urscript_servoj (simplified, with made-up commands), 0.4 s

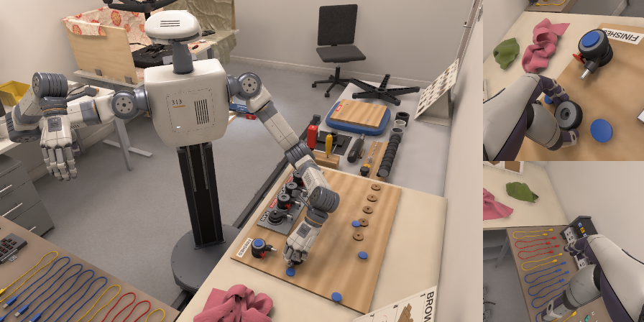R joints 26 86 18 130 91 -98 39, 380 -364 416, 0 0 -100, 100 0 0, 96, tips 15 -12 123, 21 106 124, 4 106 125, -13 107 122, -28 104 102. L joints 28 30 -17 81 64 -78 -53, 573 243 27, 0 0 -100, -45 90 0, 49, tips 15 -14 124, 24 -78 125, 6 -79 125, -10 -40 66, -21 -39 59. Torso joints 729. Base. Camera 1268 -71 959, -80 17 -58, 25 97 -5
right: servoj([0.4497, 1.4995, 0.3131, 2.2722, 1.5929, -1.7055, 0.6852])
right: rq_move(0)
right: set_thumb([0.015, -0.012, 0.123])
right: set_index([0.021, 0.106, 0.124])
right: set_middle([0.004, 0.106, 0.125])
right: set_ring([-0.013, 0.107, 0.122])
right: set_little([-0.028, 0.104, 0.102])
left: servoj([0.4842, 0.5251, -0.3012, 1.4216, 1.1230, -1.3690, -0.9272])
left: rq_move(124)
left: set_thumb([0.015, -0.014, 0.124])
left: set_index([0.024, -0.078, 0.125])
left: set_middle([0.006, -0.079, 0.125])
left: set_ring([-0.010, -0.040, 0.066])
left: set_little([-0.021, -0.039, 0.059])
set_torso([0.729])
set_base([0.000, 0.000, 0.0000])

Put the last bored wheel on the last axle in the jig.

right: servoj([0.4494, 1.5010, 0.3119, 2.2721, 1.5932, -1.7036, 0.6855])
left: servoj([0.4835, 0.5239, -0.3016, 1.4166, 1.1218, -1.3654, -0.9321])
left: rq_move(183)
left: set_thumb([0.017, -0.048, 0.115])
left: set_index([0.022, -0.061, 0.122])
left: set_middle([0.005, -0.061, 0.120])
left: set_ring([-0.010, -0.040, 0.063])
left: set_little([-0.021, -0.039, 0.056])
